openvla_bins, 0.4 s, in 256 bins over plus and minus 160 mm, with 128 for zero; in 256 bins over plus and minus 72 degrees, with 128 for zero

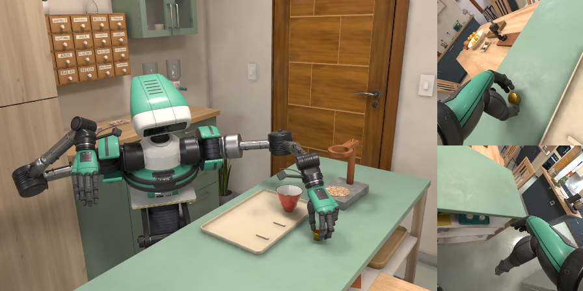R -389 151 1237, 3 95 31, 24 30 -92, 96, tips 15 -12 123, 21 106 124, 4 106 125, -13 107 122, -28 104 102. L 309 267 1220, 3 95 31, -32 -28 91, 40, tips 15 -19 124, 24 -74 126, 6 -74 126, -10 -40 66, -21 -40 59. Base. Camera 674, -3 -95 -31

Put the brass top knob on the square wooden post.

128 128 128 128 128 128 255 128 128 128 128 128 128 128 128 128 128 128 128 128 128 128 127 129 128 129 127 127 76 128 124 128 128 133 128 128 133 128 128 128 128 128 129 129 128 128 128
